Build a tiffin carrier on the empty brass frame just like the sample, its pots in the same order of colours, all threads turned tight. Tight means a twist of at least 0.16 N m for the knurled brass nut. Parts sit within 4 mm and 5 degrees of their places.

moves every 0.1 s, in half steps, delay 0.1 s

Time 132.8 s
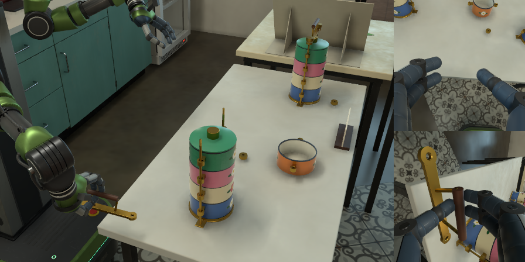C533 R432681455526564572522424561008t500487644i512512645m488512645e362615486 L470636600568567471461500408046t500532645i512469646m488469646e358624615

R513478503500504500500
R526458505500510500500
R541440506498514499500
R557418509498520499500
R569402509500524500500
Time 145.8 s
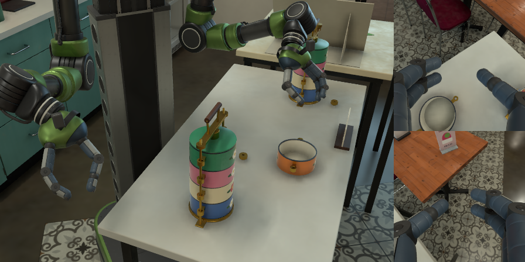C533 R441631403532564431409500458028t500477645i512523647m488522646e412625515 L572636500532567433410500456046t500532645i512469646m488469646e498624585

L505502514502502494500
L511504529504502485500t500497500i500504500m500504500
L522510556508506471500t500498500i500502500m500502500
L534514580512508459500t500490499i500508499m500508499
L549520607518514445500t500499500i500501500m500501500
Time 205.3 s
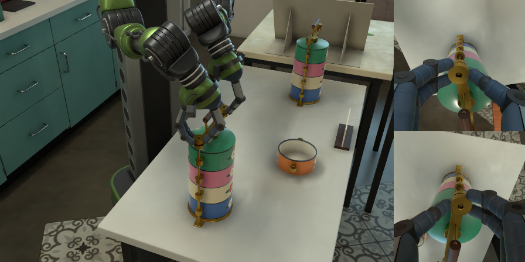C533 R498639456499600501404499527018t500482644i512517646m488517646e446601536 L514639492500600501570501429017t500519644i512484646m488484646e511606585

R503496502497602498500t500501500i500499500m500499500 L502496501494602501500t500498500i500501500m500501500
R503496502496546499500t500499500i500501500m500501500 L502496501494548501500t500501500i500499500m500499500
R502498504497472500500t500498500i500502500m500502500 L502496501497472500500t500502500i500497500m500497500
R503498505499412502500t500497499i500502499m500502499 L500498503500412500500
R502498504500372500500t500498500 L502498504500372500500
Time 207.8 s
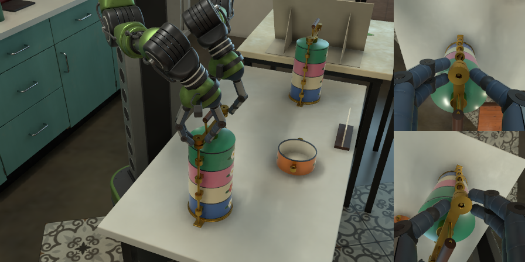C533 R499639456498600500401498487024t500480644i512520646m488521646e447599534 L514639492499600500592501462025t500522645i512480646m488480647e511605584

R501496506502454497500t500509497i500492498m500492498 L502496504500454497500t500498500i500503500m500503500
R502496504501530498500t500501500i500500501m500499500 L502496504501530498500t500496499i500503499m500503499
R500496503500590500500t500504499i500497499m500495499 L500498503501590498500t500493498i500505499m500505498
R500496503499630502500t500504499 L500498503500630500500t500494498
R500496503500644500500 L500498503500644500500t500494498m500505499
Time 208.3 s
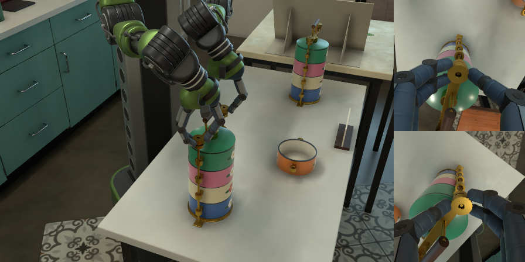C533 R498639456500600500401500485019t500482644i512518646m488518646e447596531 L514639491500600501593500464018t500518645i512483646m488483646e510602580

R502496501500650500500t500506498i500496499m500494498 L500498503499650502500
R502496501498642499500t500505499i500497500m500496499 L500496503497642500500t500496499i500502499m500503499
R503496502497602498500t500501500i500499500m500499500 L500496503496602499500t500499500i500501500m500501500
R503496502496546499500t500499500i500501500m500501500 L500496503496548499500t500501500i500499500m500499500
R502498504497472500500t500497500i500502500m500502500 L500498503497472500500t500502500i500498500m500497500
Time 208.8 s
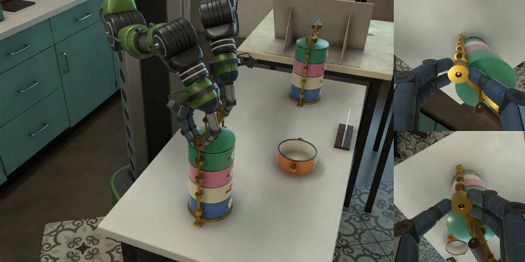C533 R498639456500600501429500571019t500482645i512518646m488518647e447606542 L514639491501600501527501404019t500519645i512483646m488483646e515610590

R501498506499410502500i500503500m500503500 L500498503499412502500t500503500i500497500m500497500
R502498504500372500500t500498500m500502500 L502498504499372502500i500497500
R500498503500356500500 L503498502500356500500
R502496501501350498500i500500499 L502498501500352497500
R502496504500358497500t500502501i500496500m500497500 L502498501500358497500t500497500i500502500m500502500
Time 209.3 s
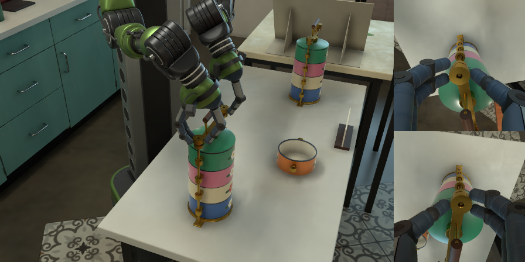C533 R498639456498600500400498509025t500479645i512521646m488521646e446602537 L515639492499600500582501443025t500522645i512480646m488480646e512607586

R502494504501398496500t500502499i500497499m500497499 L500496503500398497500t500497499m500503499
R501496506502452497500t500501501i500499501m500497500 L502496504500452497500t500498500m500502500
R502496504501524498500t500503499i500499500m500497499 L502496504501524498500t500496499i500503499m500503499
R502496504502582501500t500508498i500495499m500493498 L502498504502582501500t500492497i500506498m500506498
R502498504500618500500t500505499i500497499m500495499 L500498503502618501500t500489496i500508497m500508497
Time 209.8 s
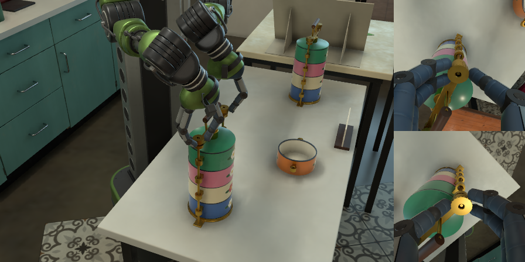C533 R499639456500600500406500466020t500482645i512519646m488520647e448594529 L514639492500600500598500483020t500520645i512482646m488483646e509600578

R500496503500632500500t500505499i500496499m500494499 L500498503500632500500t500491497i500507498m500506498
R502496501498634499500 L500496503497636500500
R502496501498628499500i500497499 L500496503497630500500i500505499
R502496501497592500500t500503499m500496499 L500496503496592499500t500493498i500504499m500505499
R502496504497550500500t500502499i500499500m500497499 L500496503496550499500
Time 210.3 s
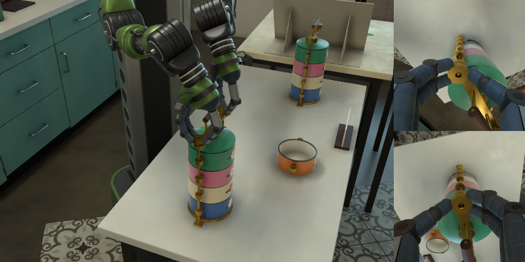C533 R498639456500600501416499554017t500483645i512517646m488518647e446604540 L514639491500600501546501411017t500518644i512484646m488484645e513609588

Rt500501500m500498499 Lt500494498m500504499
R502498504t500500499i500501500 L500496503499506502500t500495498i500504499m500502499
Rt500499500m500498499 Lt500495499i500503499
Lt500496499m500501500
Rt500502499i500498499m500497499
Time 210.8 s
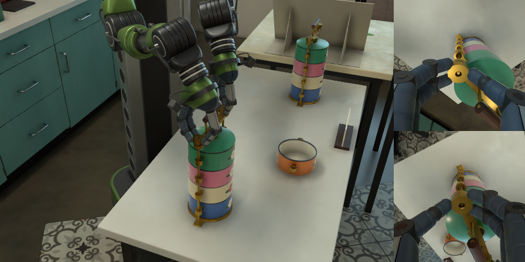C533 R498639456500600500424500565020t500482645i512519646m488519647e446606542 L514639491500600500533500406017t500518645i512483646m488485646e514610590

Rt500501500i500499500m500499500 Lt500498500i500502500m500501500
Rt500501500m500500501 Lt500500499i500501500m500501500
Rt500498500i500502500m500502500 Lt500501500i500499500m500499500
Rt500496500i500503500m500503500 Lt500503500i500497500m500497500
Rt500496500i500504500m500504500 Lt500503500i500496500m500496500
Rt500497500m500503500
Lt500500499
Lt500501500i500498500m500497500
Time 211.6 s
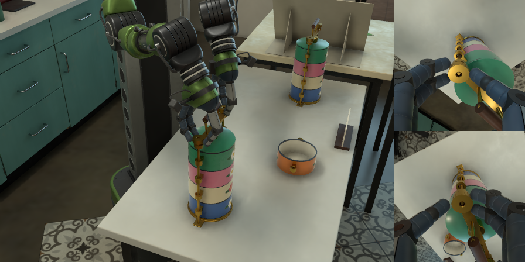C533 R499639456500600500424500565027t500479645i512523647m488523647e447606542 L514639492500600500533500406025t500522645i512480646m488481646e515610591

R498498503500482500500 L502500501500482500500i500498500m500497500
R496498505500450500500t500499500 L502500501500450500500t500502501
R496500505500420500500t500498501 L500500503500418500500t500502501m500498500
R498500503500402500500 L500500503500402500500i500499500
R499498502501396498500 L500500503500396500500
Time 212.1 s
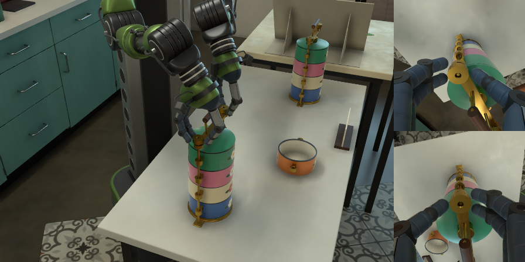C533 R498639457499600500408499540029t500477645i512523647m488523647e446605540 L515639492500600500559500420030t500524645i512477646m488477646e513609589

R500496503501396498500t500499500 L503498502501396498500
R500496503500414497500t500505500i500492500m500494500 L502498504500414497500t500492500i500508500m500508500
R502496504500446497500i500490500 L502496504500446497500t500498500i500502500m500501500
Rt500505500i500495500m500494500 Lt500490497i500507498m500507498
Rt500505500i500498500m500494500 Lt500495500i500505500m500504500
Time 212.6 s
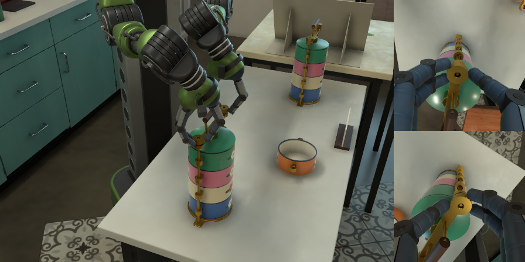C533 R498639456500600500402500481021t500480646i512517647m488519647e447598532 L515639492500600500595500467023t500520645i512481646m488480646e510603582

Rt500505500i500500499m500499500 Lt500497501i500504501
Rt500504498i500495498m500496498 Lt500498499i500501500m500502500
Rt500512495i500488496m500489496 Lt500488494i500508496m500508496
Rt500518491i500483494m500483493 Lt500481490i500514493m500515494
L500498503500524500500t500481491i500514494m500515494
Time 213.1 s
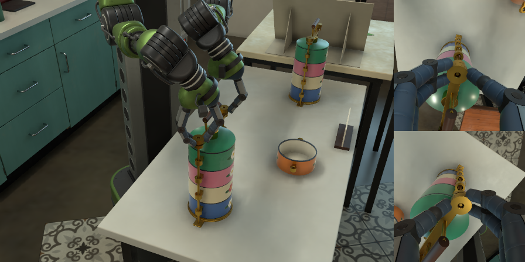C533 R498639456500600500402501480016t500483645i512516646m488517647e447597532 L515639492500600500595500469017t500517644i512483646m488482646e510603581

L499498502499566502500i500514494
Ri500484494 L499498502499606502500t500481491i500515494m500516494
Rt500517492 L499498502499628502500
R500496503499524502500 L499496502498612499500
R500496503499566502500 L500496503498572499500
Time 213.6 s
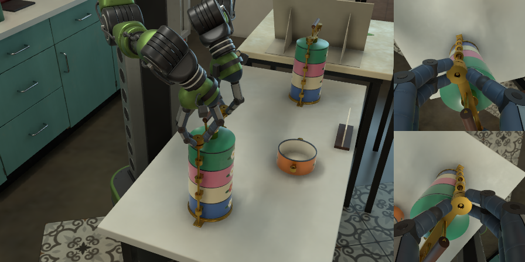C533 R498639456500600500402500480015t500484644i512516646m488516646e447597532 L515639491499600501563501422015t500516644i512484645m488484645e512607587

R502496501499606502500
R500496500498628499500 Li500518493m500513495
R503496500498612499500
R502496501497572498500t500518492m500482493
R503496502
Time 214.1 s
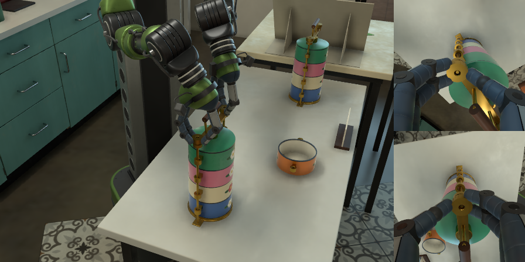C533 R498640456499600501413499549015t500484644i512515646m488518647e446604540 L514639491500600500544500410015t500516644i512482646m488486645e514609589

Rt500518492i500484494m500480492
Ri500485494
hold
Rt500514495i500489496m500484495 Lt500485494i500514495m500508497
Rt500505499i500496499m500494499 Lt500495498i500505499m500503499
Rt500499500i500501500m500501500 Lt500501500i500499500m500499500
Rt500498500i500502500m500502500 Lt500502500i500498500m500498500
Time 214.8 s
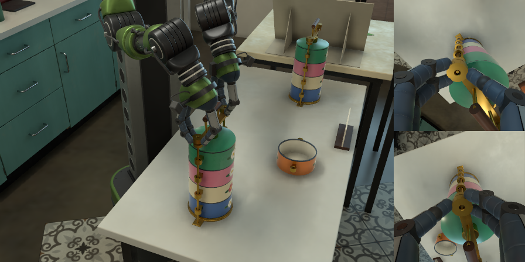C533 R498639456500600500417500556017t500483645i512515647m488519648e446606541 L514639491500600500544500410017t500517644i512481646m488485645e514609589

Rt500497499i500503499m500503499 Lt500503500i500497500m500497500
Rt500496500i500504500m500503500 Li500497500m500497500
Rt500495500i500508500m500503499 Lm500497500
Rt500496501i500508500 Li500499500
Ri500507500m500501500
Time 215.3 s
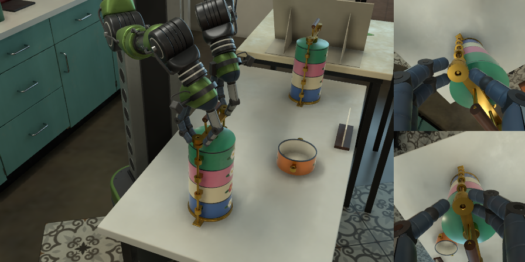C533 R498639456500600500417500556027t500478644i512521646m488524647e446606541 L515639491500600500544500410024t500521644i512478646m488481646e514609589

Ri500502500 Lm500498500
Ri500499500m500499500
Rt500499500
hold
Lt500502501m500499501
Lt500503501i500499500m500498501
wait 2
Lt500501500m500499500
Lm500499500
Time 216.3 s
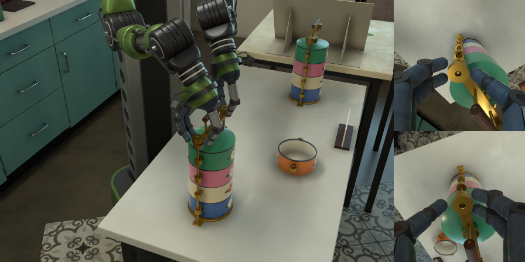C533 R498639456500600500417500556031t500475645i512524646m488524647e446606541 L515639491500600500544500410030t500524645i512477646m488477647e514609589

L498500503
hold
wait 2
R499498504500456500500 L503498502500458500500
R499498507502412501500 L506498505500414500500
R499498507500378500500 L505498504500380500500
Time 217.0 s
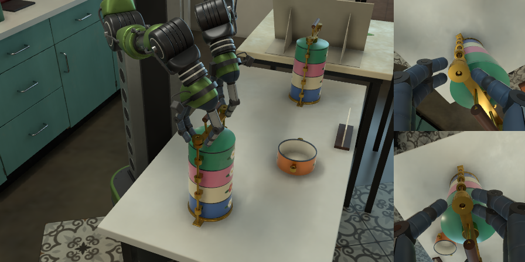C533 R498639456500600500415500552031t500475645i512524646m488523647e446605541 L514639491500600500548500412030t500524645i512477646m488477647e513609589

R502496504501376498500t500503500i500496500m500496500 L503498502498376499500t500497500i500504500m500504500
R500496503500410497500t500510500i500489500m500490500 L503498502500408497500t500492500i500507500m500507500
R502496504501450498500t500505499i500496499m500496499 L503496502500450497500t500495499i500504499m500505499
Rt500501500i500498500m500498500 L502496504t500499500i500502500m500503500
R502496504t500504499i500496499m500495499 Lt500499500i500501500
